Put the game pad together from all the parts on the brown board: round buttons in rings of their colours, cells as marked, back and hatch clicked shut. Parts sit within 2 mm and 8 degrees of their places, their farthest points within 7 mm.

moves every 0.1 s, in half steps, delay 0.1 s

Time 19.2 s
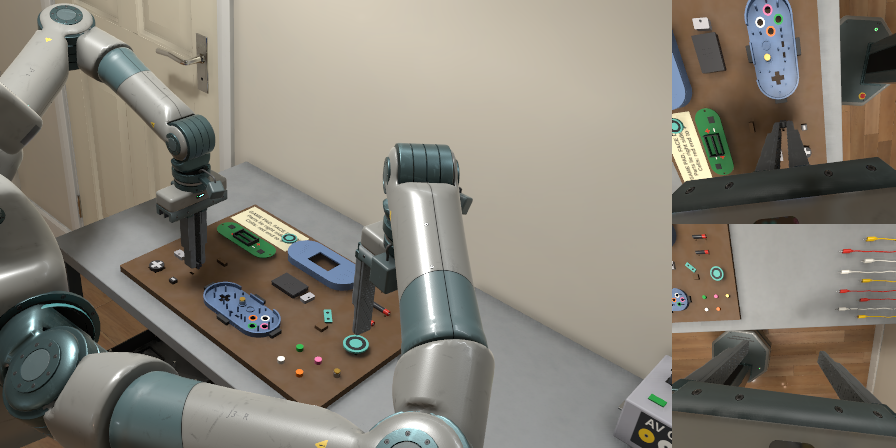C532 R533670437500600500558500419128e529631357 L451724558500600500432500427011e384631608

L591496378e661480443
L580498390e640488443
L556500419e597494457
L533500449
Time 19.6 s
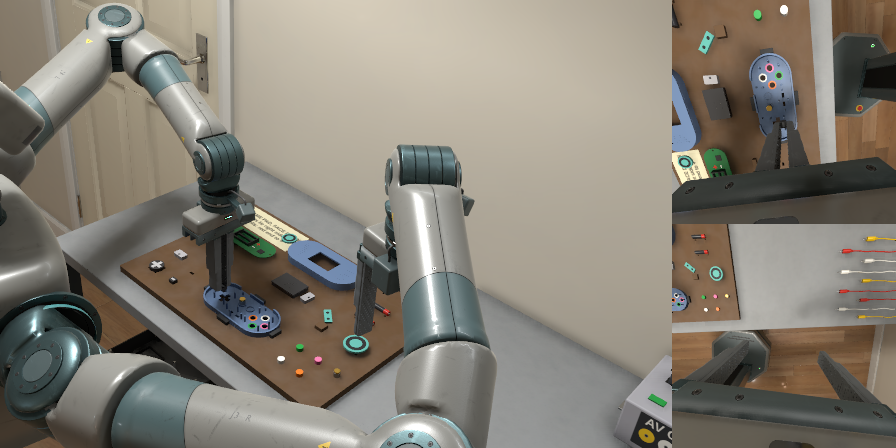C532 R534670437500600500558500419128e529631357 L465723539499600501432500427011e409627600

L515504476
L505504491
L501504498
L498502499
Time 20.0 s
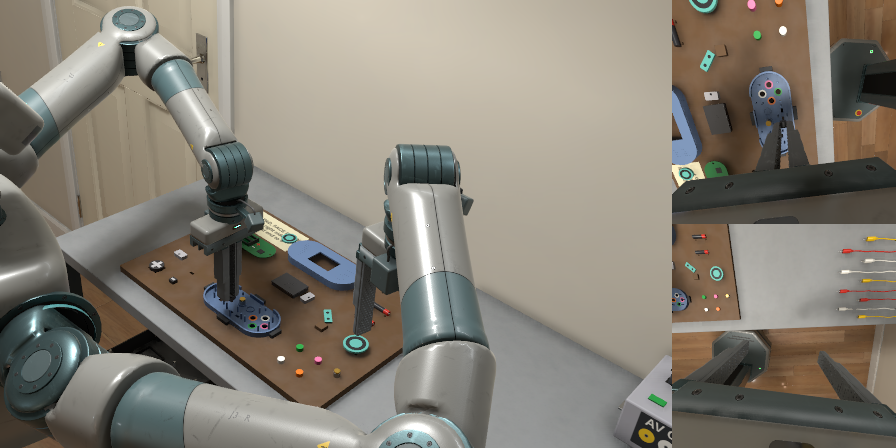C532 R533670437500600500558500419128e529631357 L468724535500600500432500427011e417627596

hold
L497500500
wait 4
L496500502
hold
hold
